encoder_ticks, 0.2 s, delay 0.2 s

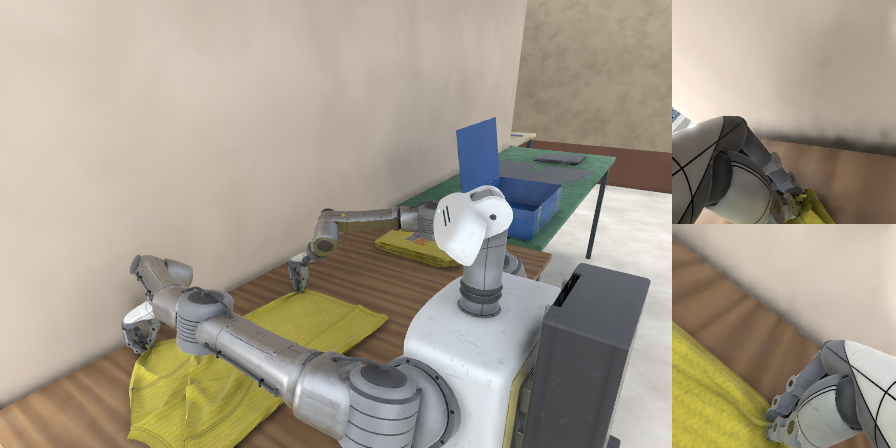R joints 74 61 -71 80 -112 56 -139, 749 -271 18, 0 0 -100, 100 0 0, 0, tips 17 42 135, 26 55 136, 7 57 136, -11 51 131. L joints 89 24 -84 24 -114 73 -107, 869 205 17, 0 0 -100, -64 -76 0, 0, tips 17 -42 134, 25 -55 136, 6 -54 136, -11 -51 132. Torso joints 568. Base. Camera -167 623 741, 60 -71 -36, -77 -64 -2
2885,2744,1245,2954,768,2684,472,0,17,42,135,26,55,136,7,57,136,-11,51,131,3060,2320,1087,2316,751,2876,830,0,17,-42,134,25,-55,136,6,-54,136,-11,-51,132,568,0,0,2048

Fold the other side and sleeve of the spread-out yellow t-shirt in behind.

2885,2744,1245,2955,770,2684,472,0,22,80,116,19,34,125,6,44,130,-11,52,131,3064,2322,1087,2318,751,2879,828,0,22,-77,117,19,-33,125,6,-43,130,-11,-51,132,568,0,0,2048
